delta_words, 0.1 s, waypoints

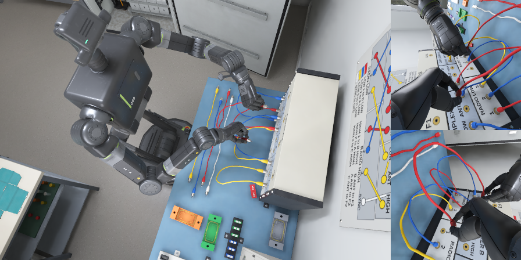R 100 1003 312, 69 65 -33, 43 0 90, 2, tips 13 35 124, 16 58 125, 6 46 62, -10 43 56, -22 42 51. L 168 931 435, 75 64 -16, 20 0 98, 1, tips 13 -35 125, 17 -58 126, 7 -45 63, -10 -43 56, -22 -42 51. Base. Camera 1150, -11 93 34, 99 12 0

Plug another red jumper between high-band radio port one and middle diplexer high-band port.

R right 38 down 34 near 15 ccw 4 close 2t503516495i503485494m500499501r500500500l501500501 L right 2 up 2 near 3 cw 2 close 1t504488496i502512496m500500501r500500501l500501500 B500500500
